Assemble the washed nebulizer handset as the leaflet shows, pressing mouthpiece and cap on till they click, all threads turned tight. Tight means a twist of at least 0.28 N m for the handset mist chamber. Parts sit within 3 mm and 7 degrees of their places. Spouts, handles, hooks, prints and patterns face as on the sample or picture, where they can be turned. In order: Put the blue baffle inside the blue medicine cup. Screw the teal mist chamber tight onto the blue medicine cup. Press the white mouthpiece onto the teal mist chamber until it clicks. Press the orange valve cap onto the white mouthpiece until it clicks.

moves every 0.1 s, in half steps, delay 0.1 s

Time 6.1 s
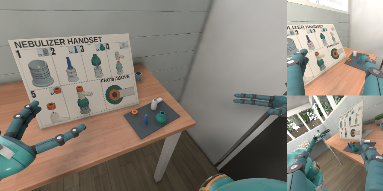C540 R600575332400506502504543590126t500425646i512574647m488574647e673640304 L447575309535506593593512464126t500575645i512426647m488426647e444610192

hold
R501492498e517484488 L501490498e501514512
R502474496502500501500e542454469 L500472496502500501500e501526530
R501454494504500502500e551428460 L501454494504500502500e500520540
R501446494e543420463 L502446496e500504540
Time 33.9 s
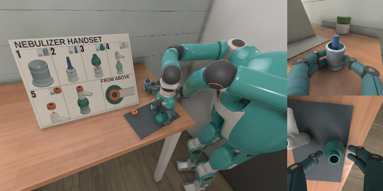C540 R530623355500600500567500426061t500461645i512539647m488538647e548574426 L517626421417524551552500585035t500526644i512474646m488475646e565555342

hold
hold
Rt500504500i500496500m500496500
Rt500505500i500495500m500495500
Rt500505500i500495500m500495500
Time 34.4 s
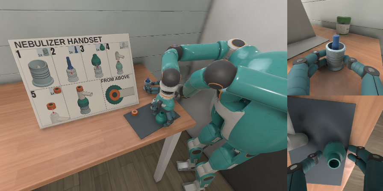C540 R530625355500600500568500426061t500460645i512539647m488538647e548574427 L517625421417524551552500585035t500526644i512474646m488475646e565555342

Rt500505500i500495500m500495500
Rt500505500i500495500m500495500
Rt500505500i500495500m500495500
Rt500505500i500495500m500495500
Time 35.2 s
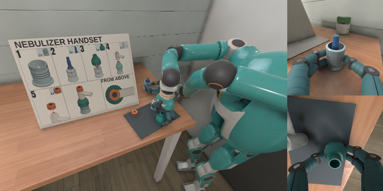C540 R530625355500600500568500426045t500468646i512531646m488529647e548574427 L517626421417524551552500585035t500526644i512474646m488475646e565555342

Rt500535485i500473491m500475491
R500496500i500472491m500474491
R500480500t500533486
R500458500m500473491
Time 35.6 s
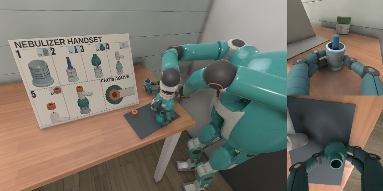C540 R530624355500600500568500426042t500471645i512531646m488529646e548574427 L517626421417524551552500585035t500526644i512474646m488475646e565555342

R499432504
R495418514500496500500
R489422542500486500500e502436537
R483436573500474500500e505442565
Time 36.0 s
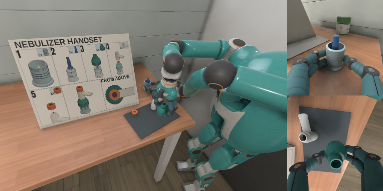C540 R529609357500600500570500428042t500471645i512531646m488529646e547567427 L517625421417524551552500585035t500526644i512474646m488475646e565555342

R478450593500468500500e511460580
R475466600501466498500e516464583
R473474600501464498500e521468584
R471484601499462498500
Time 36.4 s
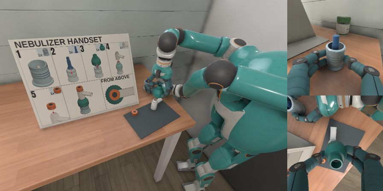C540 R524599377500600500585500447042t500471645i512531646m488529646e550556444 L517626421417524551553500585035t500526644i512474646m488475646e565555342

R470498603499462498500
R468510602502464499500
R469518593502466499500
R472520580500468500500 Li500527490
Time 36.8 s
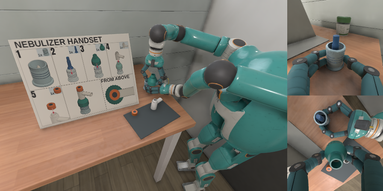C540 R517599399500600500596500473042t500471645i512531646m488529646e555556460 L517626421417524551552500585035t500526644i512474646m488475646e565555342

R479516562500476500500
R486512541502484499500
R493504521
hold
